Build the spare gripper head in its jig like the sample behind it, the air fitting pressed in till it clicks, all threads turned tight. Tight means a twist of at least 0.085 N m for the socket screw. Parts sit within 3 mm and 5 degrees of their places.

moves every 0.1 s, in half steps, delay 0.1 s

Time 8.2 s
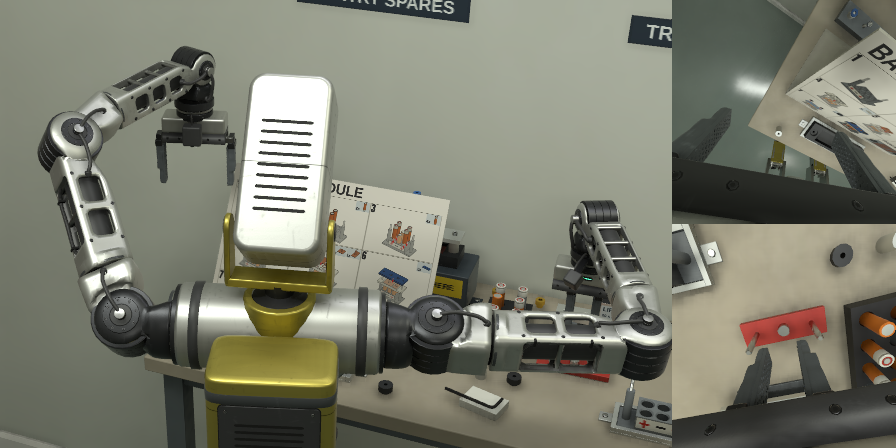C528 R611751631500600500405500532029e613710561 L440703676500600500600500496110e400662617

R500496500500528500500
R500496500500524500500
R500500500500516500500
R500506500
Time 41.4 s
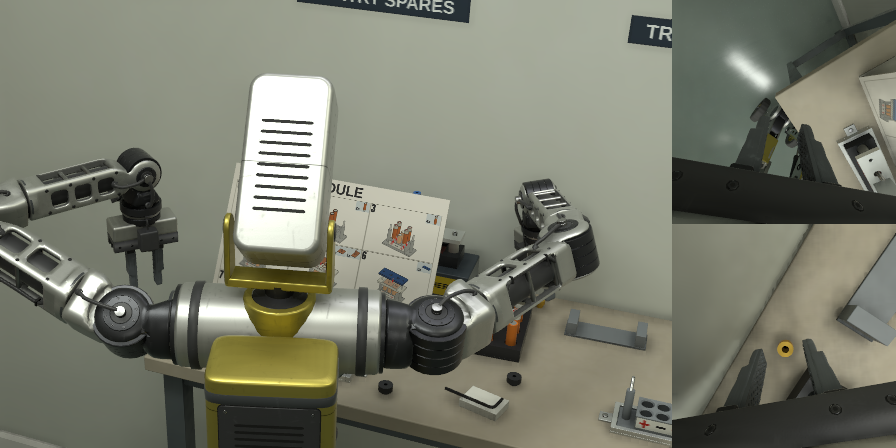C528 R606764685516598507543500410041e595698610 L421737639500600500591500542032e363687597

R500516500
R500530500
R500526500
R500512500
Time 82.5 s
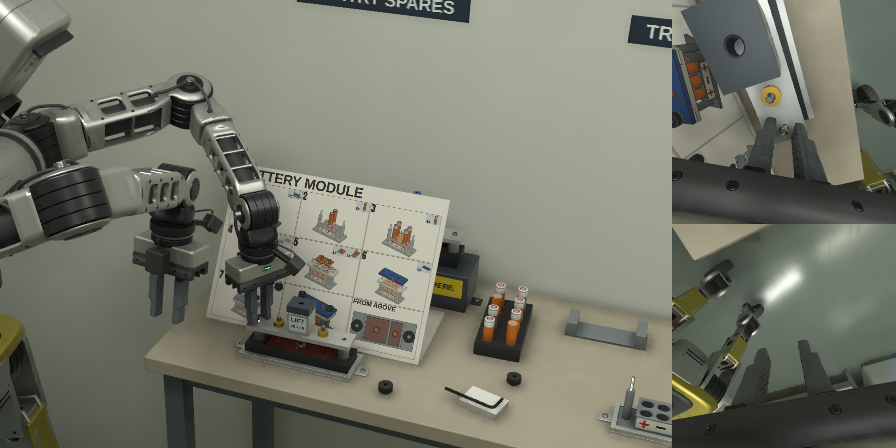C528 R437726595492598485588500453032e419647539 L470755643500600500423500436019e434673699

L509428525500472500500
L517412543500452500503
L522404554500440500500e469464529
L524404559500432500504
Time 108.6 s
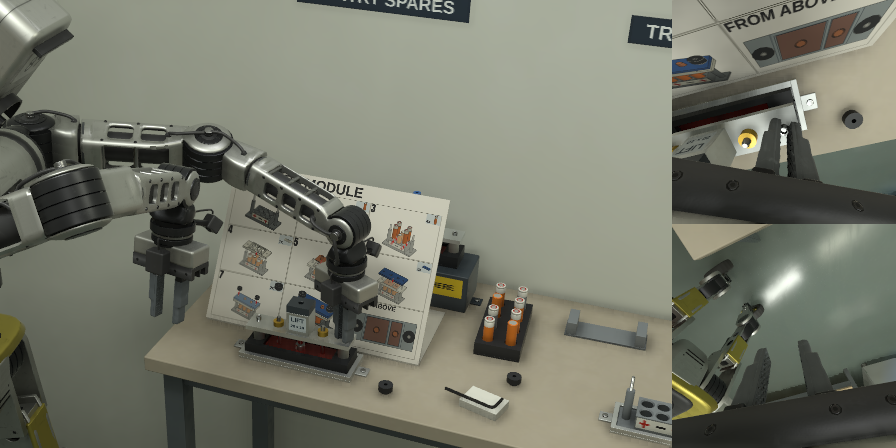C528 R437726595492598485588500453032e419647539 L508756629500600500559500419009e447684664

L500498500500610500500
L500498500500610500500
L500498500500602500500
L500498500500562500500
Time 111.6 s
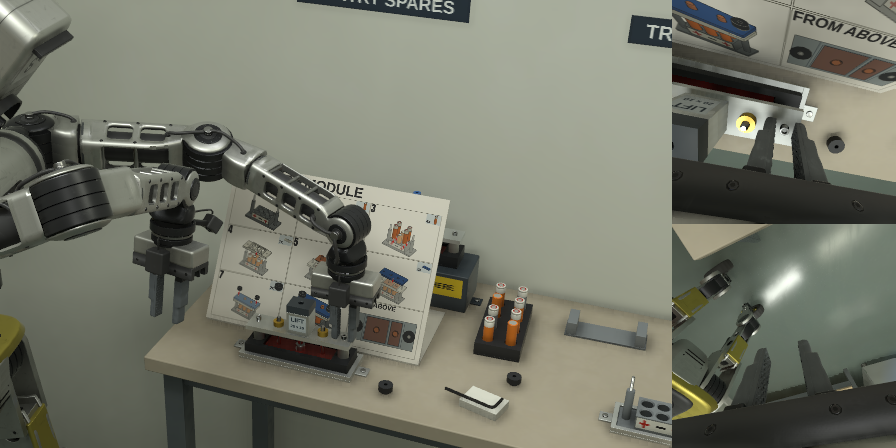C528 R437726595492598485588500453032e419647539 L508755629500600500597500476019e447683663

L500500500500390500500
L499500498500390500500
L499500498500390500500
L500500500500392500500
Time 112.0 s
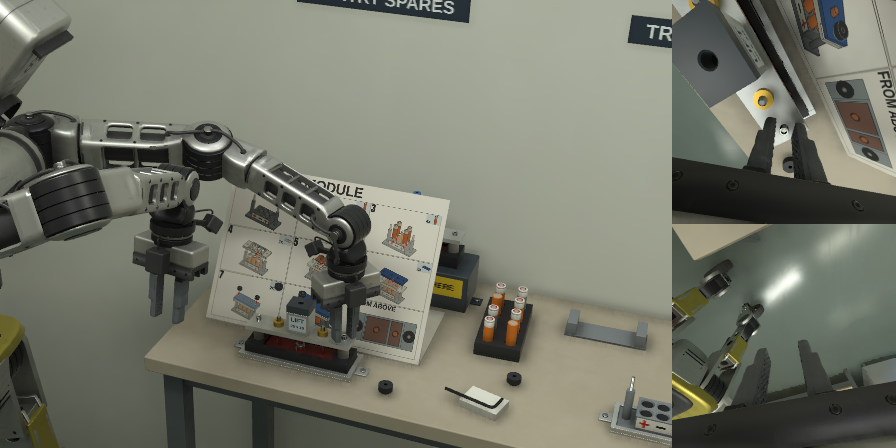C528 R437726595492598485588500453032e419647539 L508755629500600500583500556019e447682663

L501500502502392499500
L500500500502390499500e500490496
L499500498500390500500
L500498500500390500500
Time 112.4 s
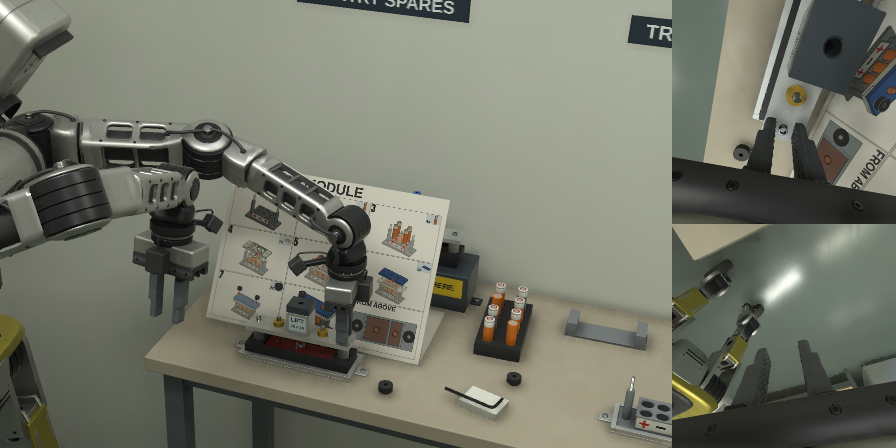C528 R437725595492598485588500453032e419647539 L508755629500600500514500599019e447681663

L500500500500390500500
L500500500500390500500
L500500500500392500500
L500500500500392500500
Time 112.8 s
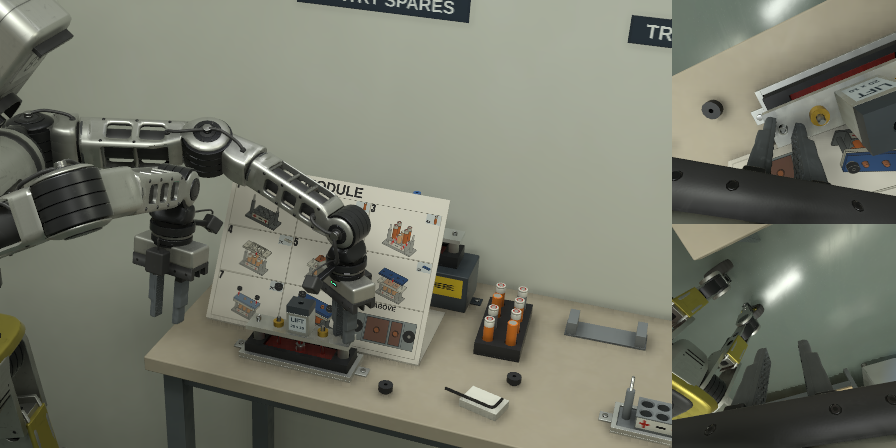C528 R437726595492598485588500453032e419647539 L508755629500600500435500576019e447680662

L500500500500390500500
L500500500500390500500e502490495
L500500500500390500500
L500498500500392500500
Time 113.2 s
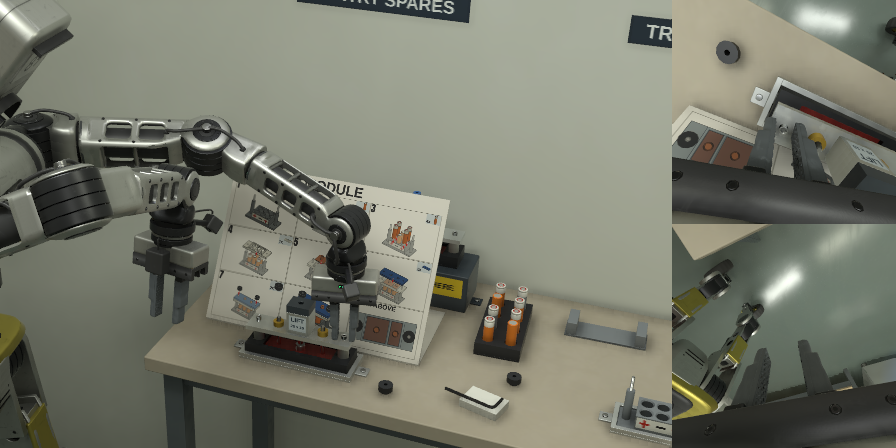C528 R437726595492598485588500453032e419647539 L508755629500600500400500504019e447679662

L500500500500392500500
L500500500500416500481
L500500500500460500500
L500500500500490500500
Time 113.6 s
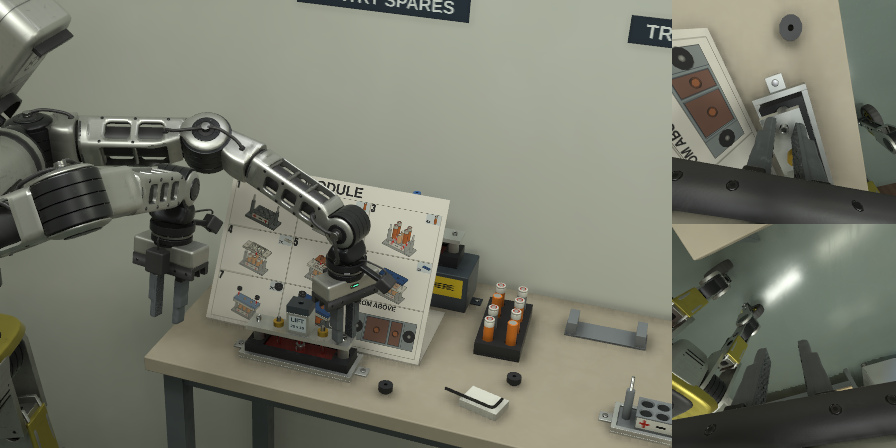C528 R437726595492598485588500453032e419647539 L508755629500600500425500434014e447678661

hold
L500500500500500500500
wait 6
L500502500
hold
hold
L500502500500546500500
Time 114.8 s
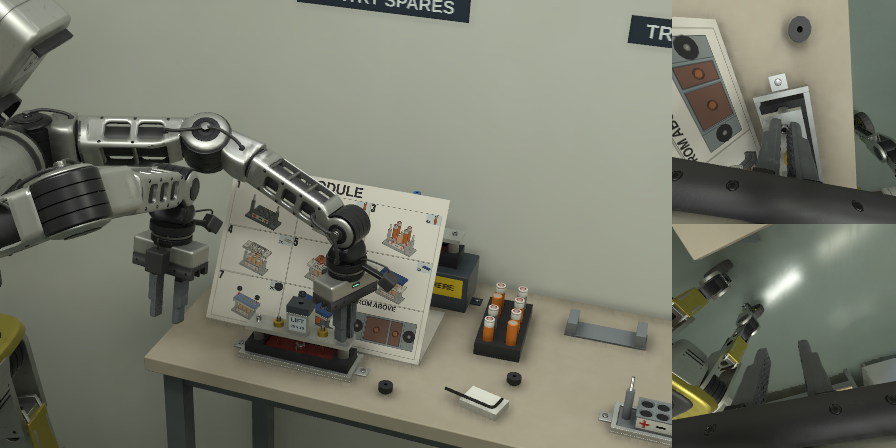C528 R437725595492598485588500453032e419647539 L508755629500600500428500430008e447678661

L500502500500592500500
L500502500500608500500
L500502500500610500500
L500502500500610500500
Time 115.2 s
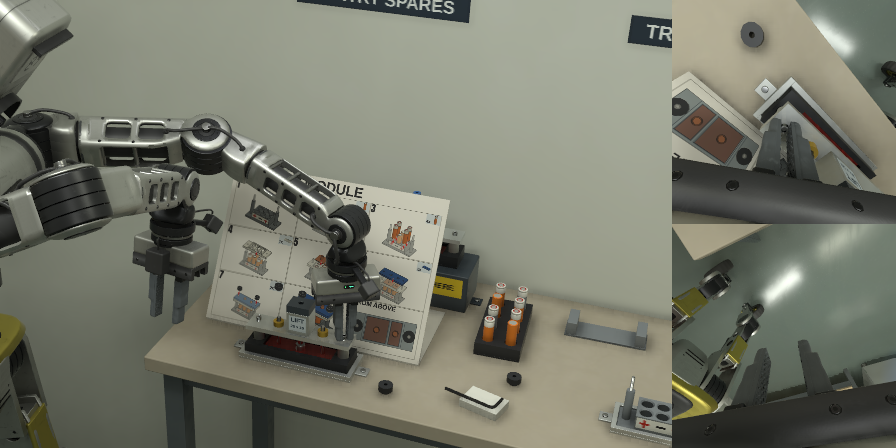C528 R437726595492598485588500453032e419647539 L508755629500600500401500489008e447679662

L500502500500608500500
L500502500500610500500
L498502501500610500500
L498502501500610500500
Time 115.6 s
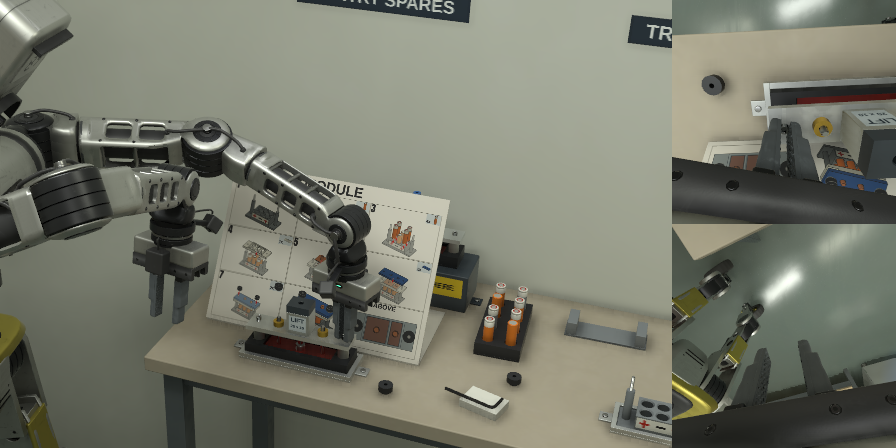C528 R437726595492598485588500453032e419647539 L508755629500600500425500567008e447680662

L498502501500610500500
L498502501500608500500
L498502501500608500500e503496497
L498502501500610500500
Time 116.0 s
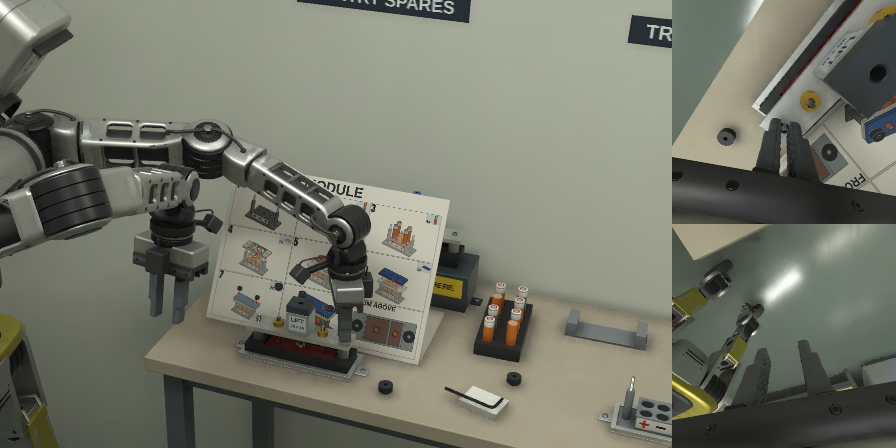C528 R437726595492598485588500453032e419647539 L508755629500600500499500600008e447681663

L498502501502610499500
L498502501502610499500
L498502501501610502500
L498502501501610502500
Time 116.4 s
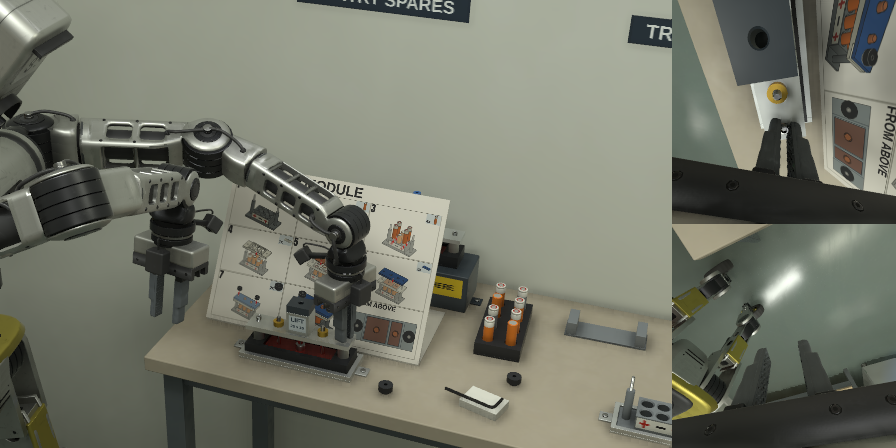C528 R437725595492598485588500453032e419647539 L508755629500600500580500559008e447682663

L498502501500610500500
L498502501500608500500
L499500503500608500500
L499500503501610502500
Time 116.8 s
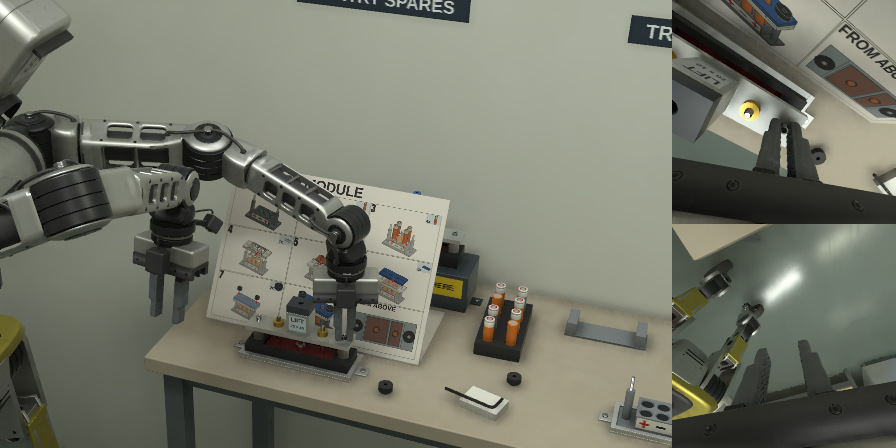C528 R437726595492598485588500453032e419647539 L508755629501600500600499491008e447682663

L501500502500610500500
L501500502500610500500
L501500502502610499500
L500500500502608499500
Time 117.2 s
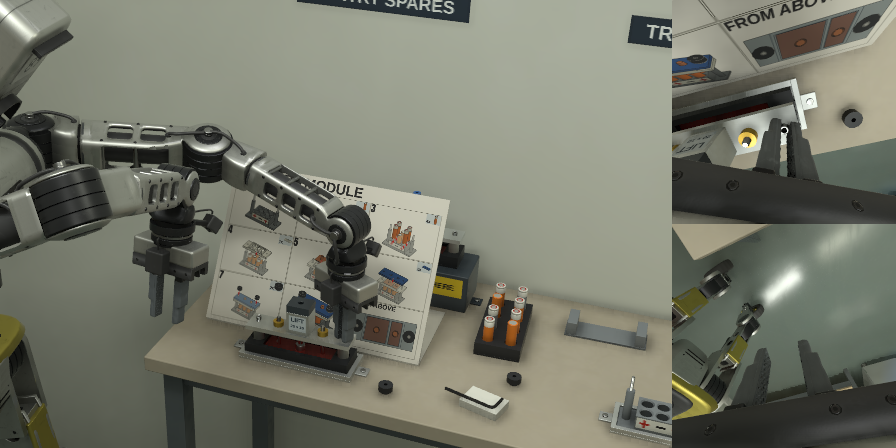C528 R437726595492598485588500453032e419647539 L508755629500600500559500419008e447684664

L500500500500608500500
L500500500500610500500
L500500500500602500500
L500500500500564500500
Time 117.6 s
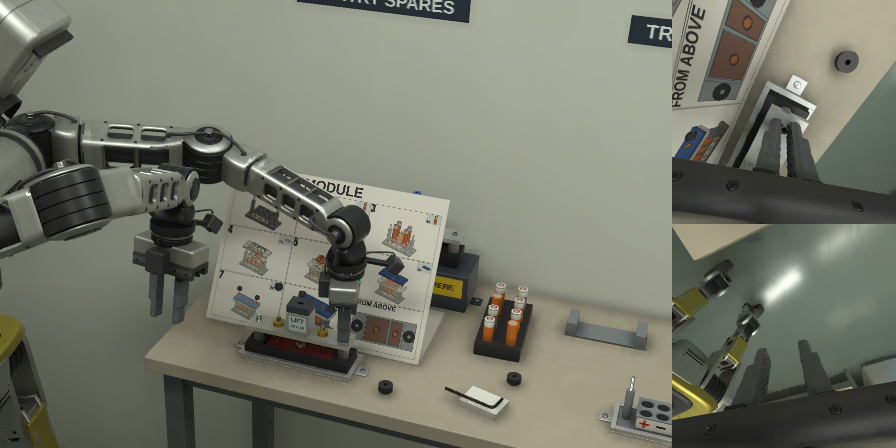C528 R437726595492598485588500453032e419647539 L508755629500600500481500402008e447684664

hold
hold
hold
L500500500500500500511
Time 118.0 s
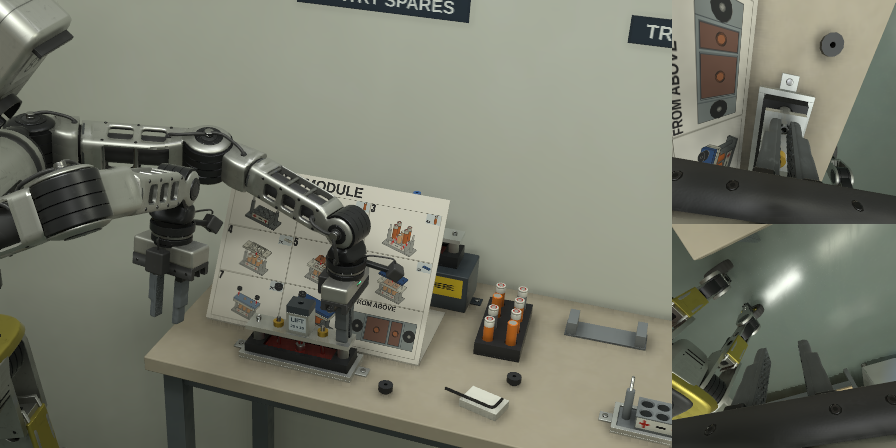C528 R437726595492598485588500453032e419647539 L508755629500600500463500407008e447685664

hold
hold
hold
L500500500500474500500
L500500500500430500500
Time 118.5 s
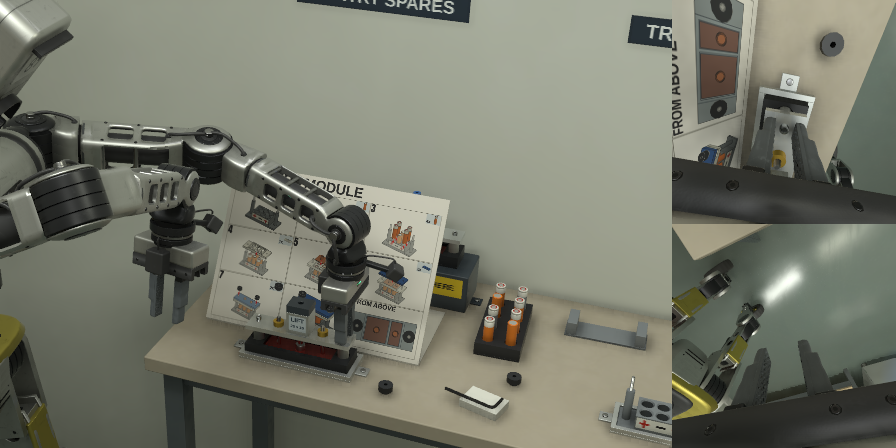C528 R437726595492598485588500453032e419647539 L508755629500600500463500407019e447685664

L500500500500402500500e501492497
L500500500500392500500
L500500500500390500500
L500500500500390500500
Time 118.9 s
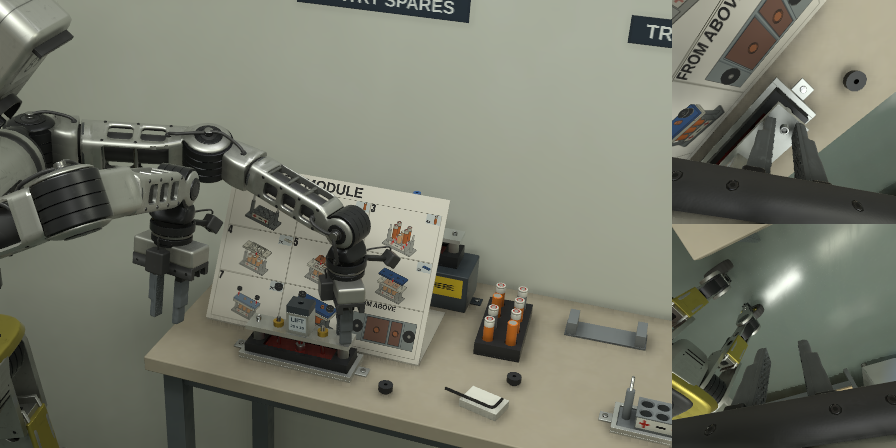C528 R437726595492598485588500453032e419647539 L508755629500600500528500404019e447684664

L500500500500390500500
L500500500500390500500
L500500500500390500500
L500500500500392500500
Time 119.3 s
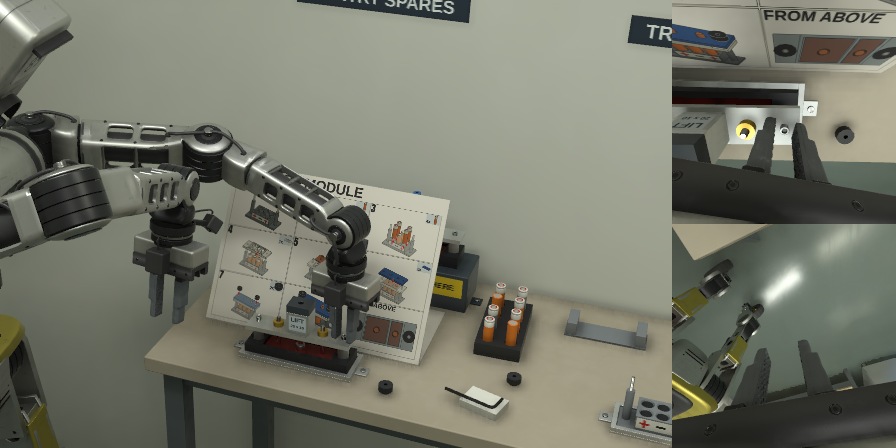C528 R437726595492598485588500453032e419647539 L508756629500600500590500457019e447683663

L500500500500392500500
L500498500500390500500e501492497
L500498500500390500500
L500500500500390500500
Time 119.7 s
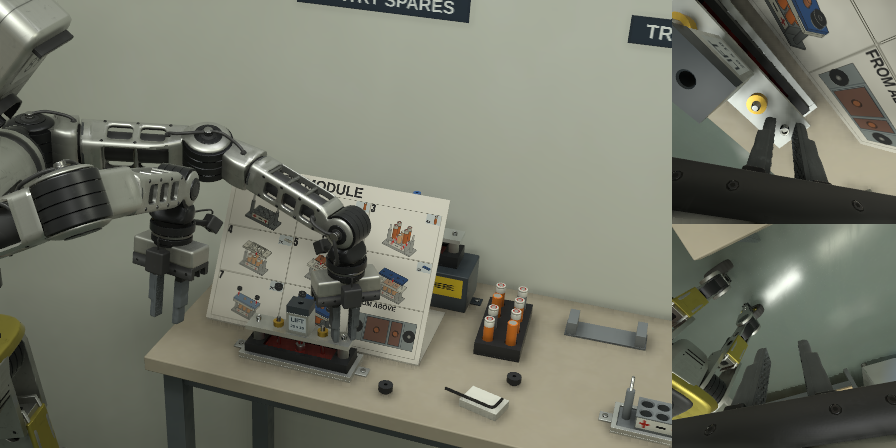C528 R437725595492598485588500453032e419647539 L508755629500600500588500547019e447682663

L500502500500390500500
L502500499500390500500
L500500500500392500500
L500500500502392499500
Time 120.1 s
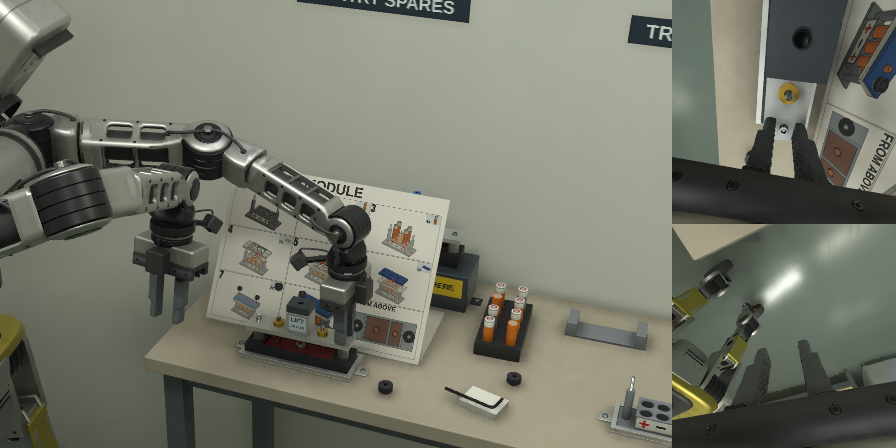C528 R437726595492598485588500453032e419647539 L508755629500600500534500594019e447682663

L500500500502390499500e500490496
L500500500500390500500
L500500500500390500500
L500500500500390500500
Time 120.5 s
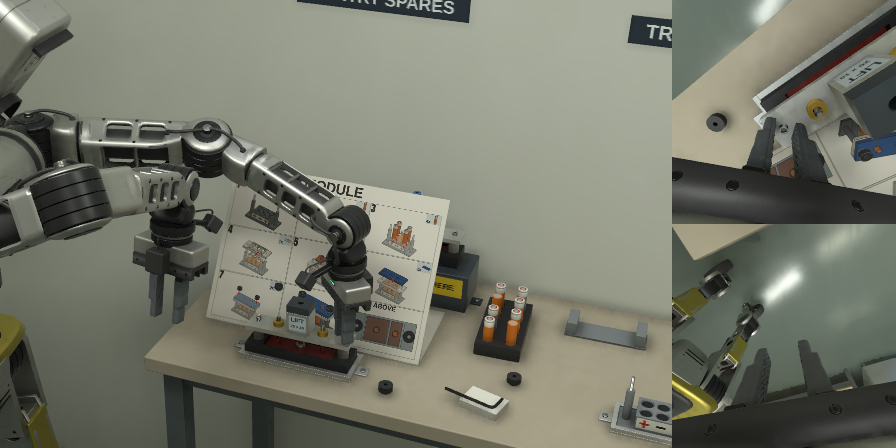C528 R437725595492598485588500453032e419647539 L508755629500600500453500588019e447680662

L500500500500390500500
L500500500500392500500
L500500500500392500500
L500500500500390500500
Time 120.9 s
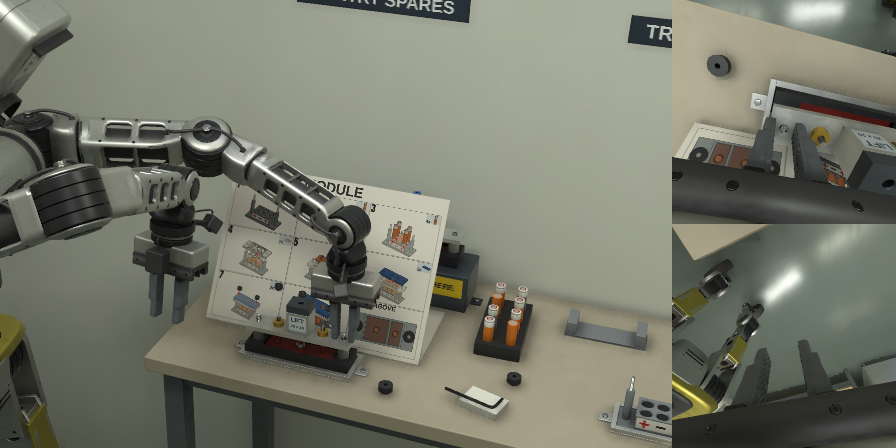C528 R437726595492598485588500453032e419647539 L508755629500600500403500524019e447680662

L500500500500390500500
L500500500500392500500e502490495
L500500500500416500481
L500498500500460500500
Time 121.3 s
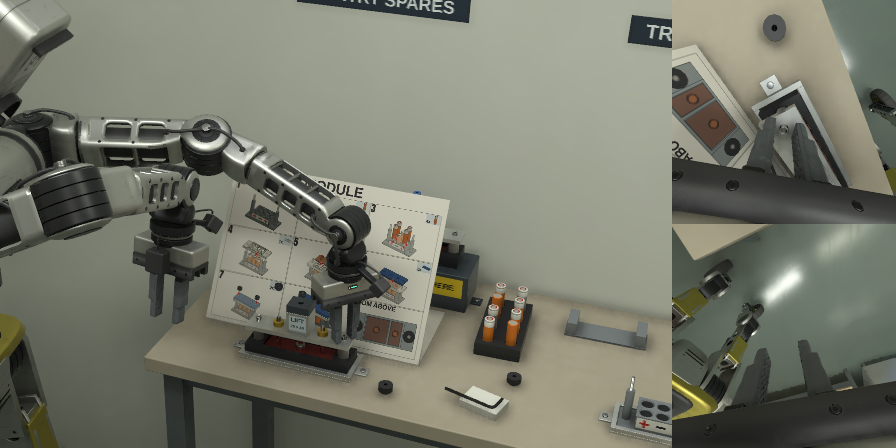C528 R437725595492598485588500453032e419647539 L508756629500600500417500444019e447679661

L500500500500490500500
hold
hold
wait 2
L500500500500546500500
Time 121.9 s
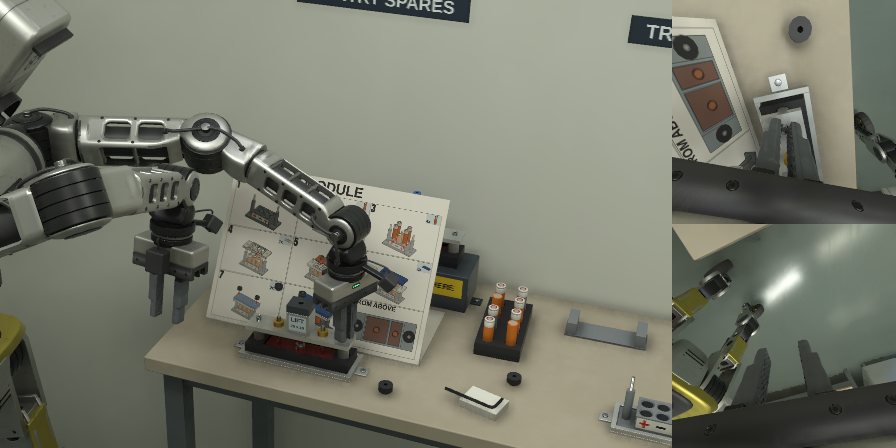C528 R437726595492598485588500453032e419647539 L508755629500600500428500430009e447678661

L500500500500592500500
L500500500500608500500
L500500500500610500500
L500500500500610500500
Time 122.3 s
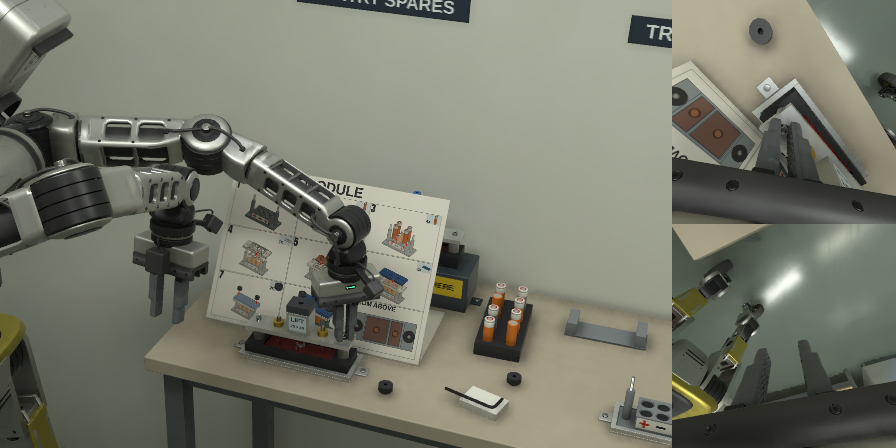C528 R437726595492598485588500453032e419647539 L508755629500600500402500478009e447679661

L498500501500608500500
L498500501500608500500
L500500500500610500500
L500500500500610500500
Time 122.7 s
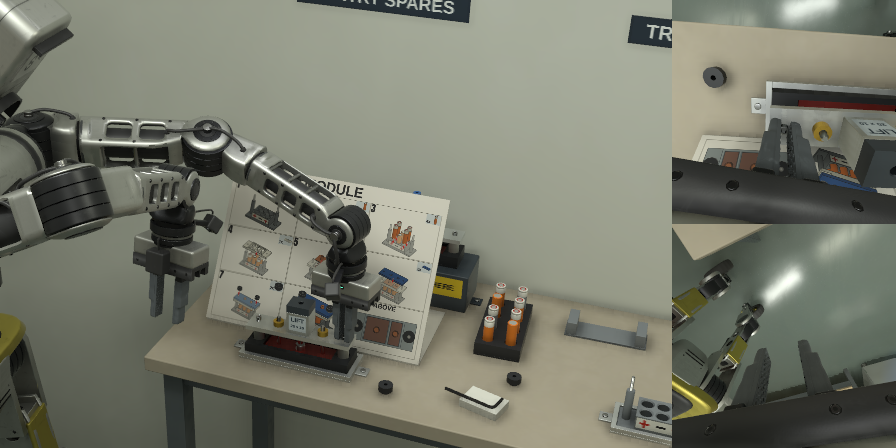C528 R437726595492598485588500453032e419647539 L508755629500600500418500558009e447680662

L500500500500610500500
L498500501500610500500
L498500501500610500500
L498500501500610500500
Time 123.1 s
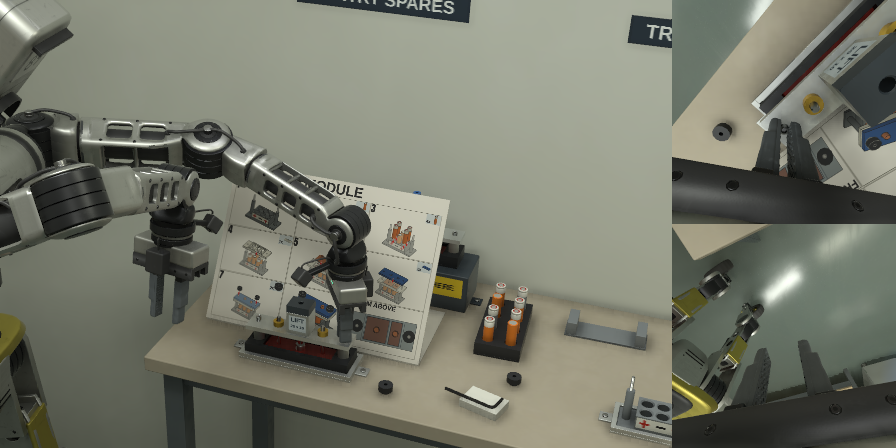C528 R437726595492598485588500453032e419647539 L508756629500600500489500599009e447681663

L500500500500608500500
L500500500500608500500
L498500501500610500500
L498500501500610500500
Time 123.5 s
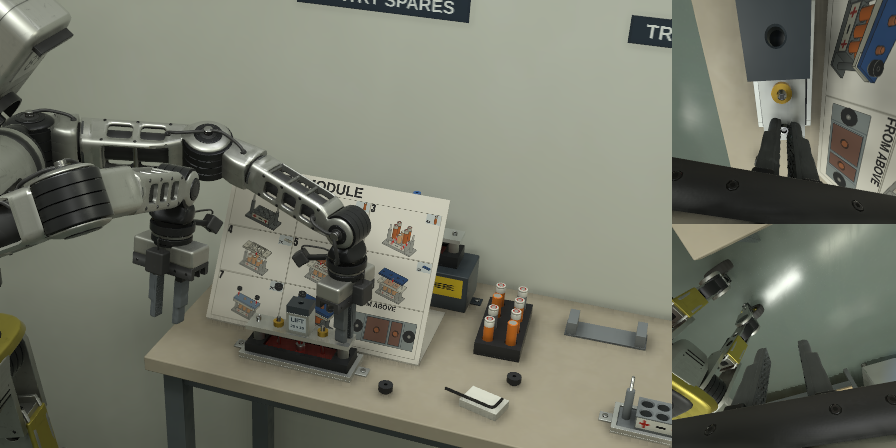C528 R437726595492598485588500453032e419647539 L508756629500600500566500575009e447683663

L500500500500610500500
L500500500500610500500e499496498
L500500500500608500500
L500498500502608499500
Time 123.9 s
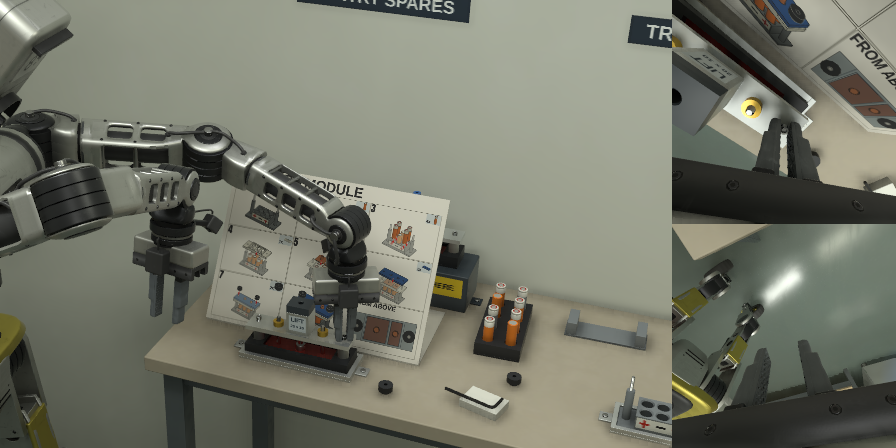C528 R437726595492598485588500453032e419647539 L508756629500600500600500501009e447683663

L500498500500610500500
L500498500500610500500
L500498500500610500500
L500498500500610500500
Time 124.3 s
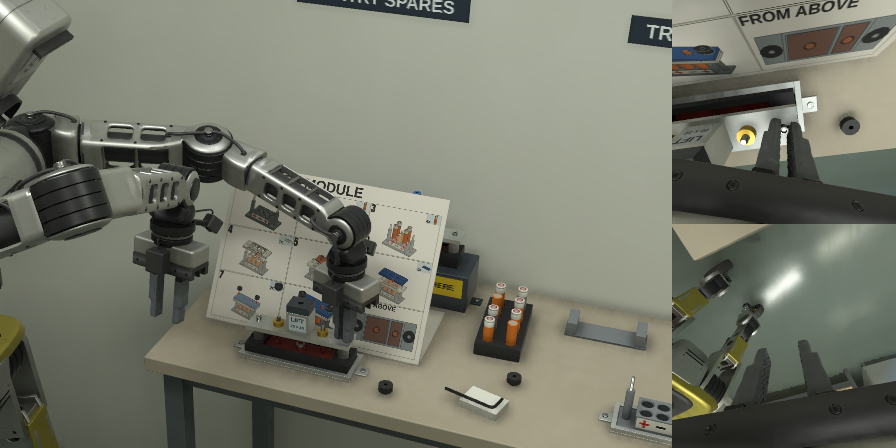C528 R437725595492598485588500453032e419647539 L508756629500600500568500426009e447684663

L500498500500610500500
L500498500500608500500
L500498500500600500500
L500498500500564500500
